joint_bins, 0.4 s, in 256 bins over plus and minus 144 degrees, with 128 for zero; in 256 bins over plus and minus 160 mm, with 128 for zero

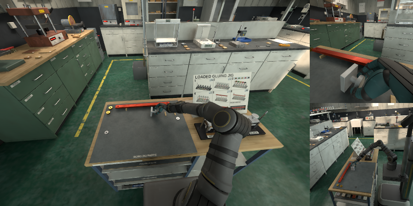R joints 42 48 45 97 44 20 -42, 590 89 38, -3 69 -73, 100 4 -1, 27, tips 13 20 104, 18 57 104, 2 62 105. Torso joints 372. Base. Camera 24 150 632, 74 -8 -67, -10 -99 0

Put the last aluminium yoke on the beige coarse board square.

108 117 109 128 117 127 144 34 127 132 127 128 126 128 128 126 128 128 128 128 128
